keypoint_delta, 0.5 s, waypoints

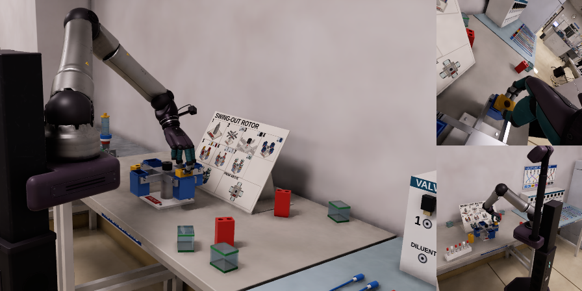R -96 447 1556, 1 100 1, 58 1 -81, 25, tips 15 28 124, 23 68 125, 6 68 125, -10 43 56, -22 42 51. Base. Camera 589, 1 23 97, 100 -3 0

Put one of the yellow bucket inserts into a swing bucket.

R501506501495500500501499493t500498500i500502500m500502500r500500500l501499501 B500500500
